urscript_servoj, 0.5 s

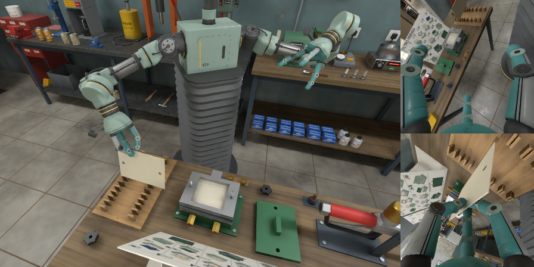R joints 21 71 -3 107 113 -99 -96, 475 -448 213, 44 25 -86, -77 60 -23, 0, tips 0 -9 146, 6 4 146, -6 4 146. L joints 63 57 -22 110 -98 108 -148, 434 218 403, 14 -78 -61, -98 -18 0, 142, tips 0 82 147, 71 -41 147, -71 -41 147. Torso joints 397. Base. Camera 1038 -381 747, -72 24 -66, 32 95 0
servoj([0.3615, 1.2325, -0.0492, 1.8679, 1.9719, -1.7314, -1.6753]) # right
rq_move(255) # right
set_thumb([0.000, -0.009, 0.146]) # right
set_index([0.006, 0.004, 0.146]) # right
set_middle([-0.006, 0.004, 0.146]) # right
servoj([1.0916, 0.9953, -0.3915, 1.9278, -1.7029, 1.8923, -2.5915]) # left
rq_move(0) # left
set_thumb([0.000, 0.082, 0.147]) # left
set_index([0.071, -0.041, 0.147]) # left
set_middle([-0.071, -0.041, 0.147]) # left
set_torso([0.397])
set_base([0.000, 0.000, 0.0000])

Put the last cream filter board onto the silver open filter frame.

servoj([0.5508, 0.9606, -0.2573, 2.2212, 1.3688, -1.8349, -1.3834]) # right
set_thumb([0.000, -0.002, 0.142]) # right
set_index([-0.003, -0.002, 0.140]) # right
set_middle([0.003, -0.002, 0.140]) # right
servoj([1.0886, 0.9961, -0.3903, 1.9291, -1.7024, 1.8904, -2.5919]) # left
set_base([0.000, 0.000, 0.0002])
